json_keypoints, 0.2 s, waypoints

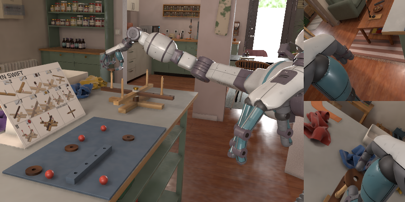R 518 -1045 1041, 10 2 -99, 76 -65 6, 23, tips 26 28 134, 25 88 136, 9 55 79. L 585 138 1089, 0 0 -100, -100 0 0, 119, tips 21 14 152, 30 -130 154, 6 -130 154. Base. Camera 1025 494 1331, -43 -86 -28, -90 44 3
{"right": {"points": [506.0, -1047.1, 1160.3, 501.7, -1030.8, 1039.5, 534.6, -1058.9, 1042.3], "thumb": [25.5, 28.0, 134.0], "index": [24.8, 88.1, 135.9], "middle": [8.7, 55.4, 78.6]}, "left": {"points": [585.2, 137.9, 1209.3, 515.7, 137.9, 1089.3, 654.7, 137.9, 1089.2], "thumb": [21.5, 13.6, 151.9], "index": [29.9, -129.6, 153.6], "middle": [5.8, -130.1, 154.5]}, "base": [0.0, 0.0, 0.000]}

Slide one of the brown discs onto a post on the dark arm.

{"right": {"points": [510.6, -1043.5, 1160.9, 509.0, -1033.5, 1040.5, 530.3, -1051.6, 1042.0], "thumb": [25.1, 49.0, 125.4], "index": [28.8, 64.8, 125.3], "middle": [8.8, 55.5, 78.6]}, "left": {"points": [585.2, 138.0, 1209.3, 515.6, 138.0, 1089.3, 654.6, 138.0, 1089.2]}, "base": [0.3, 0.1, 0.000]}
